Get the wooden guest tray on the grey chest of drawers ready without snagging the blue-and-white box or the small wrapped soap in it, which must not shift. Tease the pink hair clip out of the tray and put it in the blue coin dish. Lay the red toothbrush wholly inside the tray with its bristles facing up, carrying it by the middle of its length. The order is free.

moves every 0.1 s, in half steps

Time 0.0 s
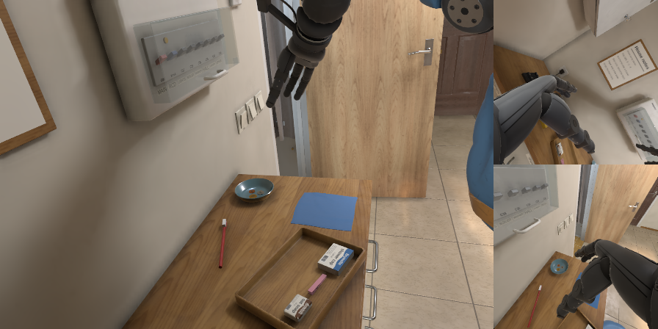C526 R507546420451587507527507596096t517487622i529606624m506607625r482607621e545474457 L538571297457489590590487542096t517513622i529394624m506393625r482393621e657585260

R504498499 L502498499
Rm500498500
Rm500481499r501490501
R502496499m500456486r504458495
Ri500499500m500444464r505436468
Rm500457457r504447448
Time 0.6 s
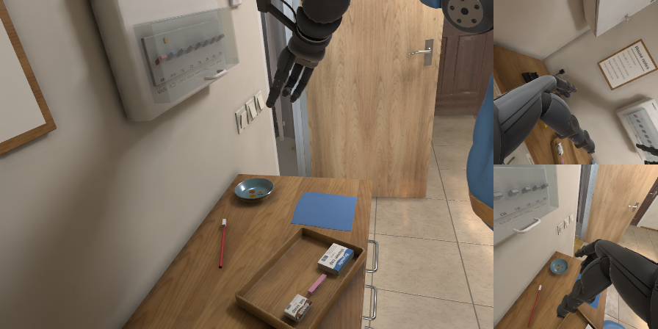C526 R507546420451587507527507596076t517487622i529605624m506555602r487552605e545474457 L538571297457489590590487542096t517513622i529394624m506393625r482393621e657585260

Rm500480468r501474453
hold
Rm500498493r500500492
Ri500499501m500499495r500500497
R503500505498504501500t500506502i499489502m500500496
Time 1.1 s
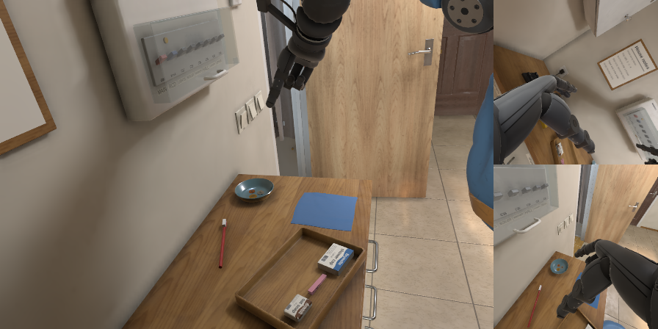C526 R507546420451587507527508596070t517487622i529605624m506543576r487540567e545474457 L538571297457489590590487542096t517513622i529394624m506393625r482393621e657585260

R505506513495510497500t500511502i498483500e506500507
R508510523493516496500t500512502i499486499e512496507
R508512529491522496500t500511500i499490493e515496511
R510518530488528493500t500510494i499490486e516498512
R513522534485530491500t500509491i499489486e515510519
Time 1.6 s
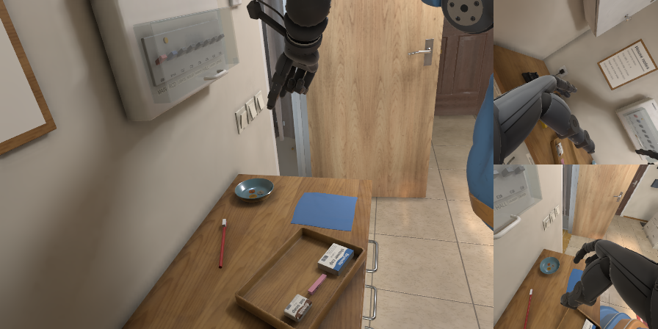C526 R509550427457590508546514588040t517505622i527580615m506544575r487540567e549474460 L538571297457489590590487542096t517513622i529394624m506393625r482393621e657585260

R515526533485532491500t500511485i499490490e514528529
R516528531485534491500t500511488i499490497
R518530528485532491500t500511492i499490499
R517530525485532491500t500510497
R518532520483532490500t500510499i499495500
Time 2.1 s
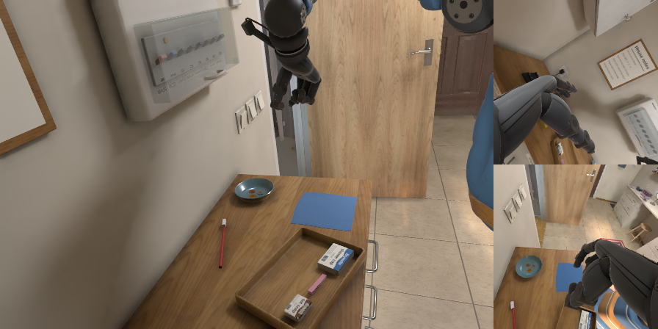C526 R513559435467594506572520567018t517521608i526567609m506544575r487540567e553484469 L538571297457489590590487542096t517513622i529394624m506393625r482393621e657585260

R519532516483532490500t500504500i500498500e513520519
R520534513485532489500t501505498i500493497m500500498r500500498e509506510
R519534510485530489500t500499500i500498500m500499500r500501500e507516511 L504498499
R520536505482530488500t500502500m500500501
R521536501482530488500t499503501m500500501r500500501
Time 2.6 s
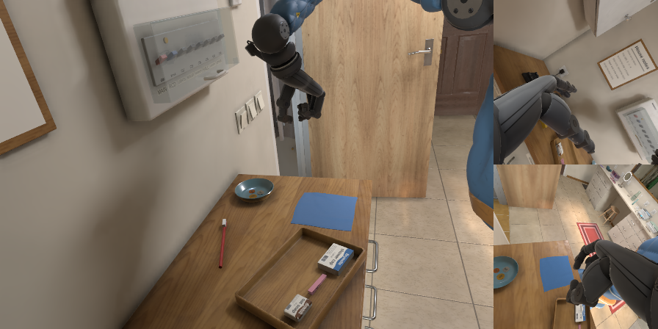C526 R518570437478598499590520539011t517526608i525563609m506544575r487541567e556490473 L538571297457489590590487541096t517513622i529394624m506393625r482393621e657585261

R520538497484530486500t500505499i499496499m500500499r500500499
R519540493484530486500t501510496i499490495m500500497r500500497
R520540489484530486500t500501499i500499499m500500499r500500499
R519538485484530486500t500498501i501505502m500500501r500500501
R518540481483530484500e500550508
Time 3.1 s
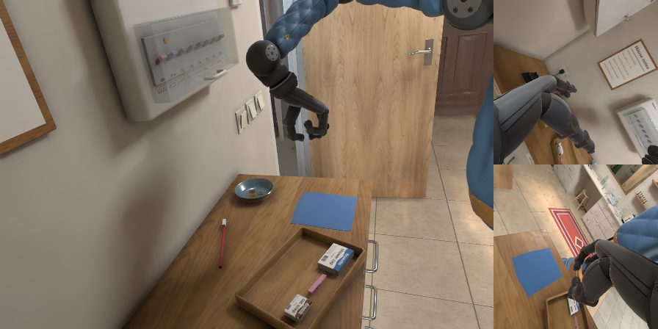C526 R523581434491599488599511509006t517530607i525562608m506544574r487540566e556499476 L538571297457489590590487542096t517513622i529394624m506393625r482393621e657585260

R517542477483528484500e500556506
R515542471483528484500e500562506
R516540467485528481500
R515540463487528481500
R514542459487528481500
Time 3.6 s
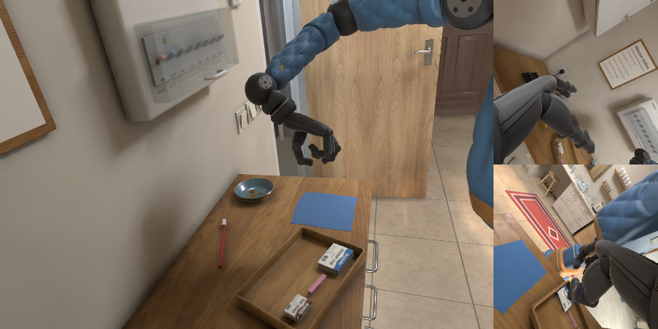C526 R527594425503597475598492482008t517529607i525564609m506544575r487540567e557518477 L538571297457489590590487542096t517513622i529394624m506393625r482393621e657585261

R511542454488528478500
R509542448490526478500
R506542443492526477500
R505542441493526475500
R502542435495526474500
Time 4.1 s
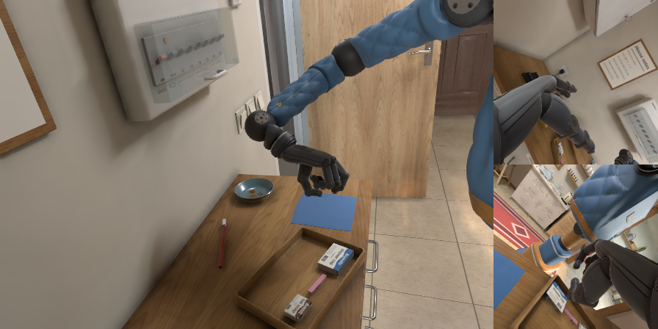C526 R528606410518592464586468460008t517529607i525564609m506544575r487540567e557542471 L538571297457489590590487542096t517513622i529394624m506393625r482393621e657585261

R498542430497524474500
R494540427502522475500
R488538429507522478500
R481534435511520480500
R474530441516520483500
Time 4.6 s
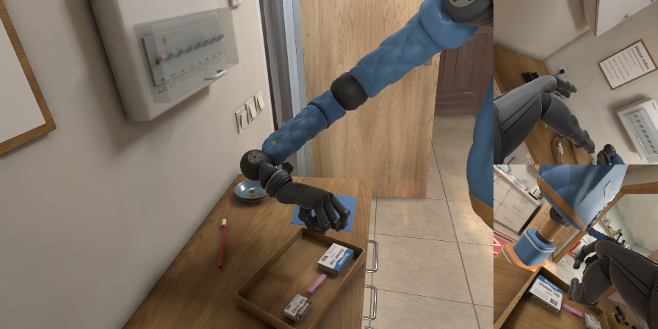C526 R525617391531588465567454442008t517529607i525564609m506544575r487540567e553559455 L538571297457489590590487542096t517513622i529394624m506393625r482393621e657585261

R466526447520518489500
R457520453521516493500
R451514463520514499500
R451508471519514503500
R458502480517512504500
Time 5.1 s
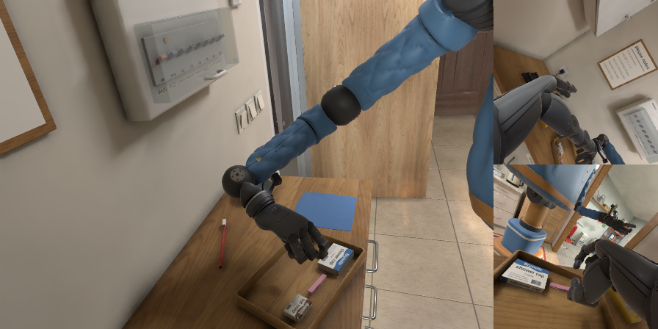C526 R512622381530593477555463425008t517529607i525564609m506544575r487540567e545563441 L538571297457489590590487542096t517513622i529394624m506393625r482393621e657585261

R468498488513508503500
R480496495507504504500
R493496498
hold
R502496499500500500500
hold
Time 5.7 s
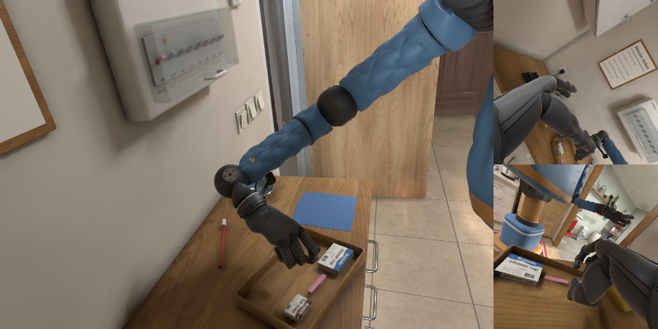C526 R508622380528594481554468422008t517529607i525564609m506544575r487540567e542562438 L538571297457489590590487542096t517513622i529394624m506393625r482393621e657585261

R502498499
hold
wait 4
R504494499
hold
hold
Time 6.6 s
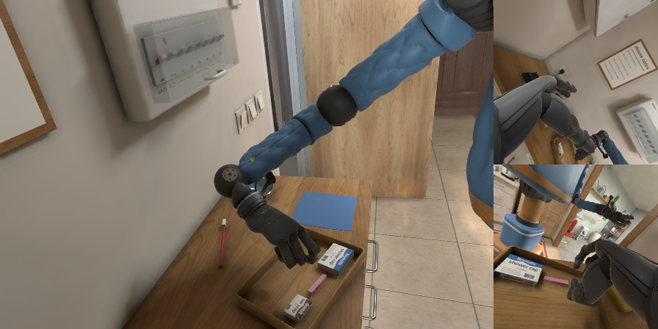C526 R508621380528594481554468422008t517529607i525564609m506544575r487540567e542562438 L538571297457489590590487542096t517513622i529394624m506393625r482393621e657585261

R506500500501500502500
R518510497503500505500
R530522496507502511500
R534532497510502516500
R532536498511502518500
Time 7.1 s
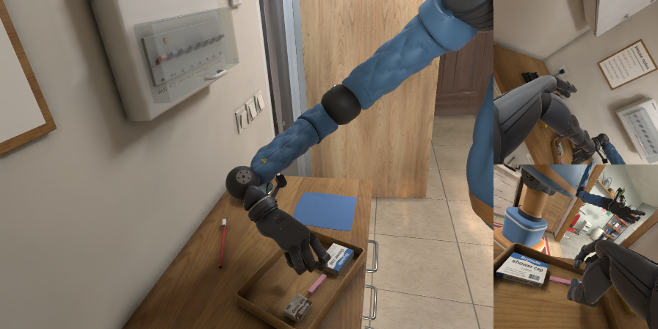C526 R513626379521597486555476420008t517529607i525564609m506544575r487540567e545563443 L538571297457489590590487541096t517513622i529394624m506393625r482393621e657585261

R524540496508502516500
R515540496505500511500
R508532498502500506500
R502522501503500503500
R499514504509500512500
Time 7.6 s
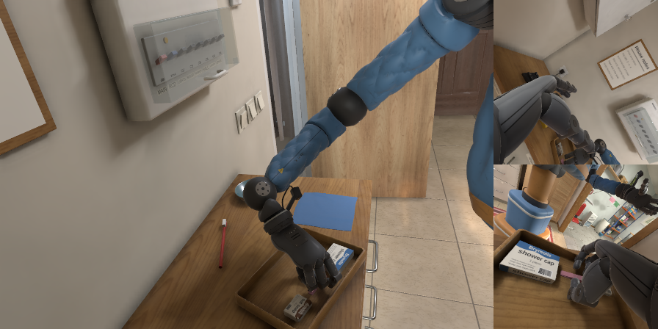C526 R516636379512599491556485419008t517529607i525564609m506544575r487540567e548565444 L538571297457489590590487542096t517513622i529394624m506393625r482393621e657585261

R495506505516500521500
R497502505512500515500
hold
hold
hold
Rt500503501i500497500
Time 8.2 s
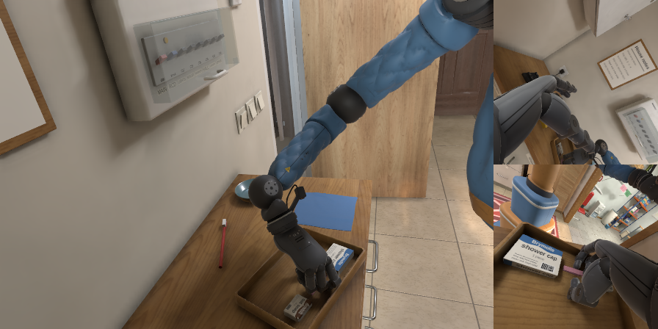C526 R514638380502600498557497418008t518529607i525564609m506544575r487540567e549564446 L538571297457489590590487542096t517513622i529394624m506393625r482393621e657585261

Rt500505500i500495500
Ri500495500
Ri500495500
Ri500495500
Rt500501500i500495500
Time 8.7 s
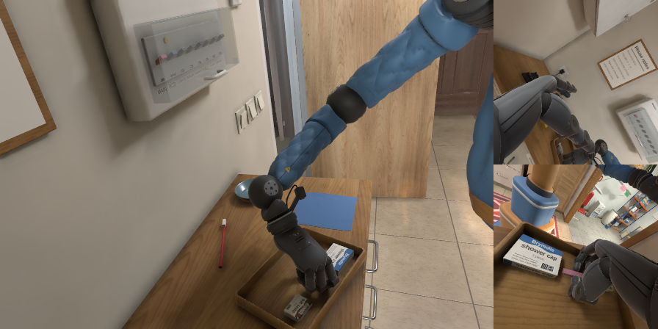C526 R514638380502600498557497418000t518534607i525557609m506544575r487540567e549564445 L538571297457489590590487542096t517513622i529394624m506393625r482393621e657585261

Rt500498500i500499499
Rt500502499i500497498m500500499r500500499
Rt501506497i500495496m500500497r500500497
Rt501509496i499493496
Rm500500497r500500497
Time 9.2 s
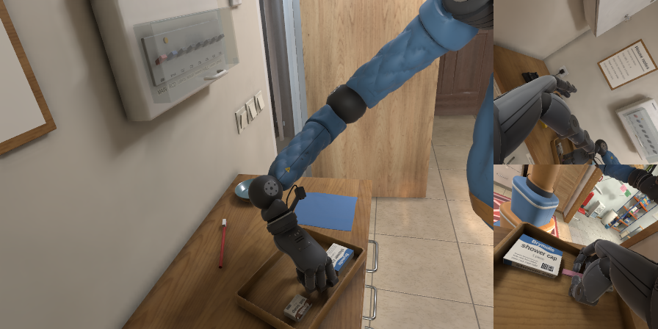C526 R514638380502600498557497418000t517534607i525555608m506544572r487541564e549564445 L538571297457489590590487542096t517513622i529394624m506393625r482393621e657585261

R502488499t501509497i499492496m500500497r500500497
R502476499m500500497r500500497
R502460501m500500497r500500497
R502446506500502500500i499491495m500500497r500500497
R497436519499512502500
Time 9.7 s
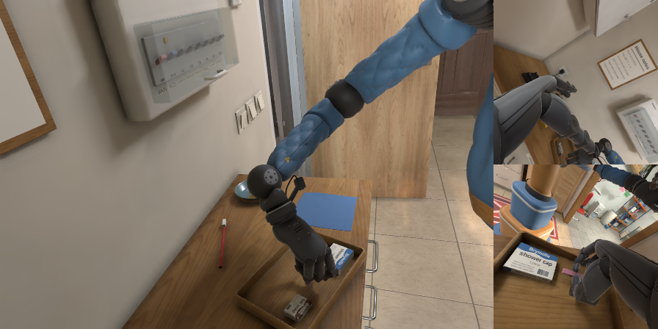C526 R514630380502600498557497418000t517535607i525556609m506544568r487541560e548560449 L538571297457489590590487541096t517513622i529394624m506393625r482393621e657585261

R493434535499522504500m500500497r500501497
R488450557496528507500
R483472570492530510500
R484488572492530517500t502508496m500501498r500501499
R486494566493530520500
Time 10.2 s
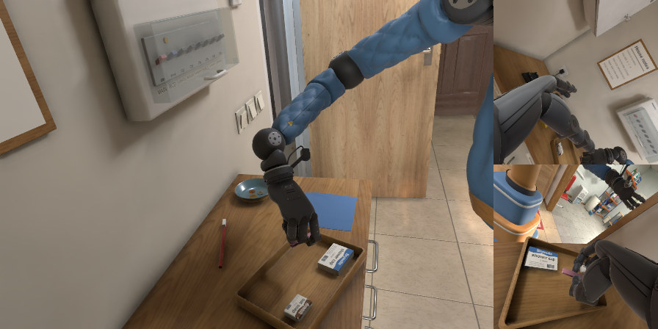C526 R510620396492600494535497406000t517535607i525555609m506544565r487542557e555547467 L538571297457489590590487541096t517513622i529394624m506393625r482393621e657585261

R486496559493530522500
R488498557493528522500
R491500554495526522500
R490498550496526524500
R491498544497524521500
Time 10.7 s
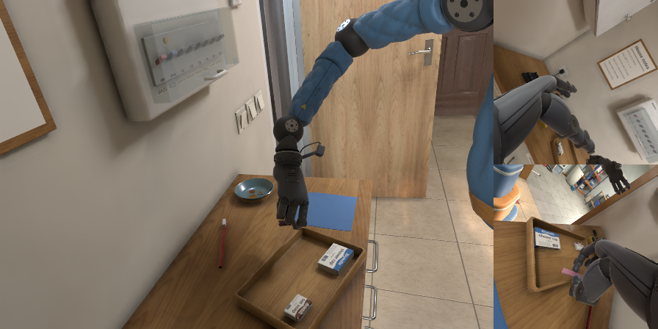C526 R505620411470595494510496401000t517535607i525555609m506545564r486542557e562530478 L538571297457489590590487541096t517513622i529394624m506393625r482393621e657585261

R493498537500522516500
R494498534501520512500
R493498537501520512500
R493500537501522510500
R494498539500524508500
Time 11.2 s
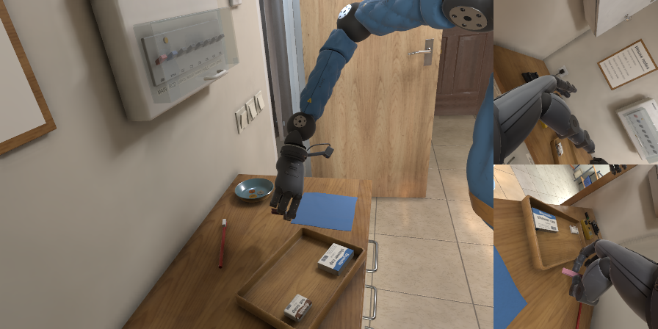C526 R502620421458591501490497401000t517535607i525555609m506545564r486542557e565523480 L538571297457489590590487541096t517513622i529394624m506393625r482393621e657585261

R490496548502528506500
R487498555501532502500
R489498544499526498500
R493496529499516498500
R494496518499512496500
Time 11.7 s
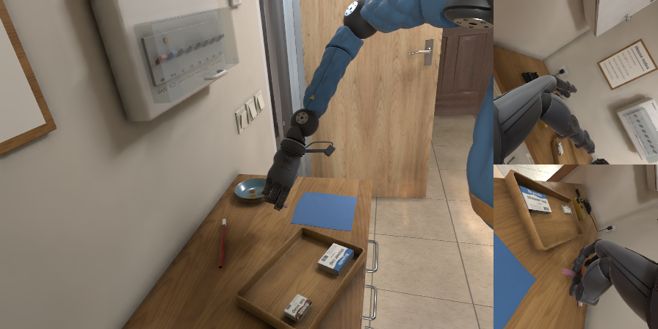C526 R498620434458590511467496406000t517535607i525555609m506545564r486542557e569522482 L538571297457489590590487542096t517513622i529394624m506393625r482393621e657585261

R496498517499512496500e505502503
R497496519499512496500e509506504
R494496526498514494500e516510504
R489496538495522489500e522518505
R483494548492528486500e526528504
